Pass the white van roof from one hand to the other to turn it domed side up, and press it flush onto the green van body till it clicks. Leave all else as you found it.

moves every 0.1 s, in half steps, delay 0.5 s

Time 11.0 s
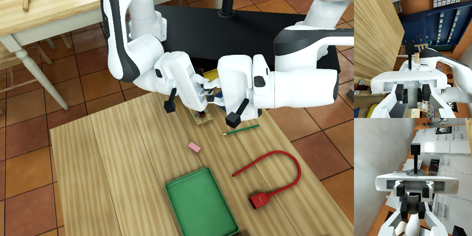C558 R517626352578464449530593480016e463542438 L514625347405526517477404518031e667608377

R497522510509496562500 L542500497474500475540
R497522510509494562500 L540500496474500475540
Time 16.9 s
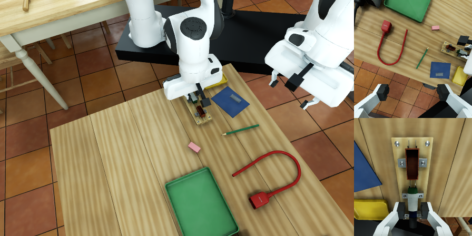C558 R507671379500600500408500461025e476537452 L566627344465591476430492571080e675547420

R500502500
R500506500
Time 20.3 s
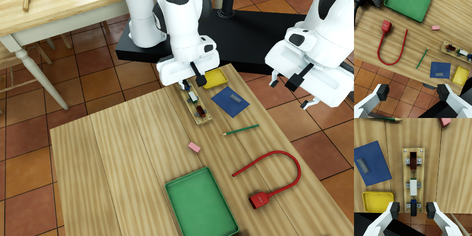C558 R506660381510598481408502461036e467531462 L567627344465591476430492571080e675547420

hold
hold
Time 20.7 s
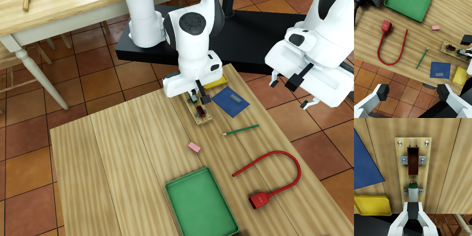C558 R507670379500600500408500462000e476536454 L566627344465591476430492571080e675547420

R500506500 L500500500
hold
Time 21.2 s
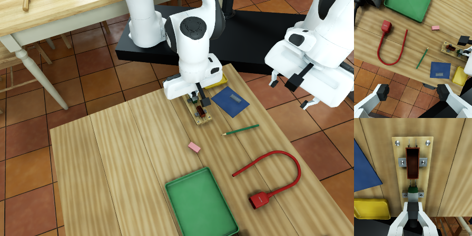C558 R507671379500600500408500462000e478537453 L566627344465591476430492571080e675547419

R499504502
R500506500
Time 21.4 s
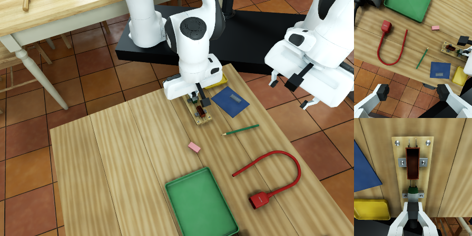C558 R507672379500600500408500462000e478537453 L566627344465591476430492571080e675547419

R498506499
hold
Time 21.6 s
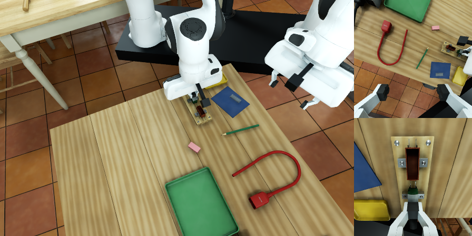C558 R507672379500600500408500462000e478537453 L566627344465591476430492571080e675547419

hold
R498484501
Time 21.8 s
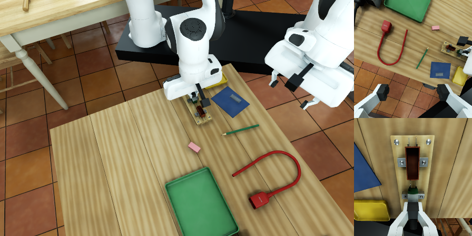C558 R507673379500600500408500462000e478537453 L566627344465591476430492571080e675547419

R497462503496500499540
R499448504486500492540
R498450506474500487540
R496456507469500484540
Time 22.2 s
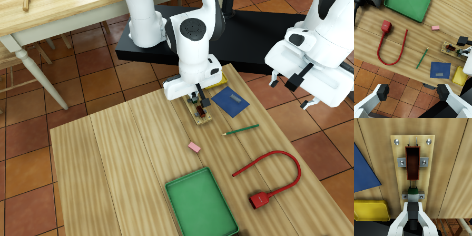C558 R507673380500600500408500462000e478537452 L567627344465591476430492571080e675547419

R496462509467500483540
R494468509471500486540
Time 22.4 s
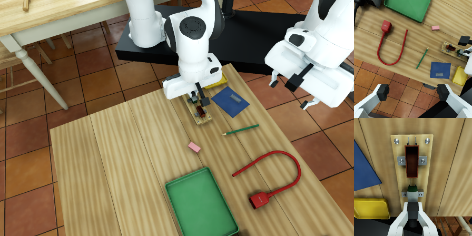C558 R506670380500600499408500462000e477537453 L566627344465591476430492571080e675547419

R495472511478500490540
R498484508487500495500
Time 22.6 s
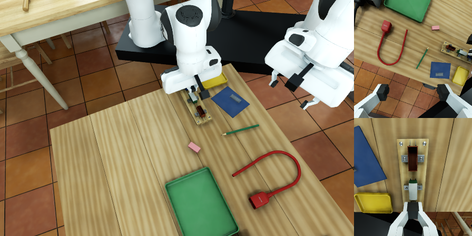C558 R506664380504600492408501462000e473534458 L567627344465591476430492571080e675548419

R499494504497500497500
hold
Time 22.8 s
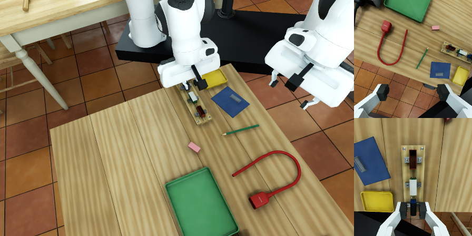C558 R506659381510597480408502462030e468531462 L567627344465591476430492571080e675548419

hold
hold
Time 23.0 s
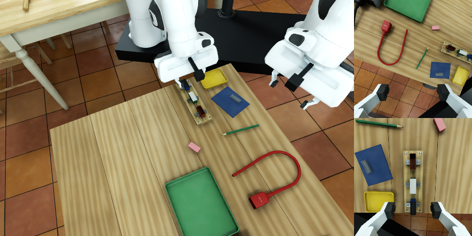C558 R505656382515594470408502461069e464530465 L566627344465591476430492571080e675548419

hold
hold
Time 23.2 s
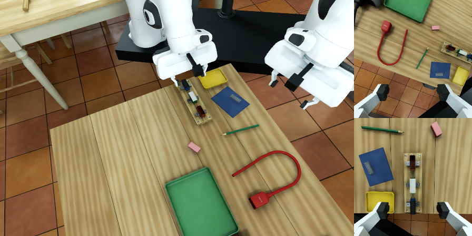C558 R504655383516593466408502462080e461530466 L566627344465591476430492571080e675548419

hold
hold
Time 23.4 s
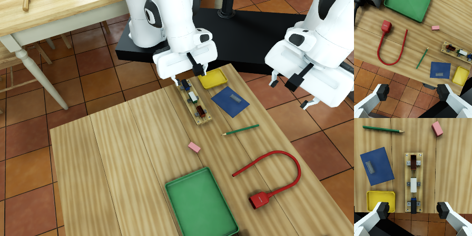C558 R505654383517593466408503461080e461530467 L566627344465591476430492571080e675548419

hold
hold
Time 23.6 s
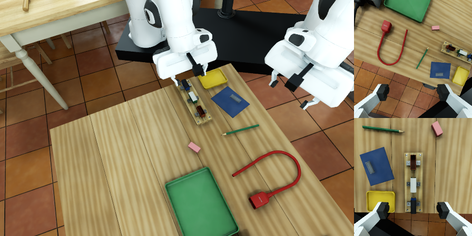C558 R505654383517593467408503461080e461530467 L566627344465591476430492571080e675547419

hold
hold
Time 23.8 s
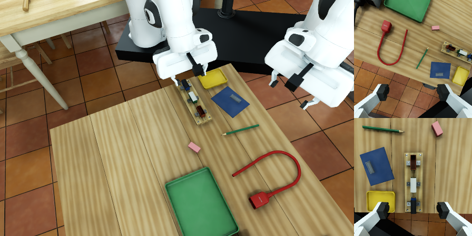C558 R505654383517593467408503461080e461530467 L566627344465591476430492571080e675547419

hold
hold
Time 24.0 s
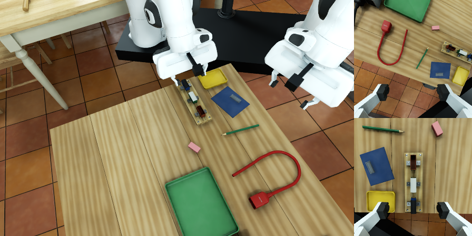C558 R505654383517593467408503461080e461530467 L566627344465591476430492571080e675547419

hold
hold
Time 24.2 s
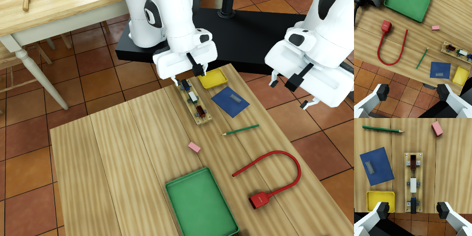C558 R505654383517593467408503461080e461530467 L566627344465591476430492571080e675547419

done
